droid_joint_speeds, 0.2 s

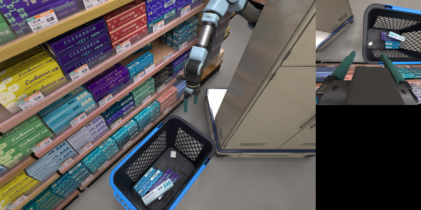R joints 1 50 44 102 -35 38 -80, 621 191 562, -4 22 -98, 69 72 14, 80. Torso joints 360. Camera 792 799 1402, 1 -59 -81, -100 0 -1

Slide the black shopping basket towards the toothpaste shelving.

[0.00, 0.00, 0.01, 0.01, -0.01, -0.01, 0.01, 0.00, -0.088]
